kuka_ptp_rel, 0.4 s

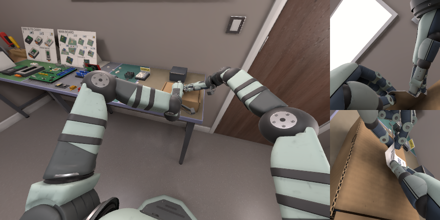R joints 113 2 49 40 24 -49 -72, 669 -6 858, 3 4 -100, 50 86 5, 27, tips 47 87 63, 22 122 79, 4 131 83, -15 122 81. L joints 120 15 57 104 59 73 7, 643 78 912, 85 -3 -53, -53 -14 -84, 0, tips 12 -38 103, 19 -46 104, 5 -49 103, -9 -36 47. Torso joints 523. Base. Head 16 45. Camera 132 22 1258, 68 20 -71, 28 -96 0

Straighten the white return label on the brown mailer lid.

R: PTP_REL {A1 -0.02, A2 -0.01, A3 -0.02, A4 -0.05, A5 -0.02, A6 -0.03, A7 0.00}
R: GRIP(21.2)
R: SET_index({index_x -0.2, index_y -1.5, index_z 1.5})
R: SET_middle({middle_x -0.3, middle_y -2.6, middle_z 1.6})
L: GRIP(1.9)
L: SET_thumb({thumb_x 0.0, thumb_y 4.1, thumb_z 0.8})
L: SET_index({index_x 0.1, index_y -3.6, index_z 0.6})
L: SET_middle({middle_x 0.0, middle_y -3.0, middle_z 0.5})
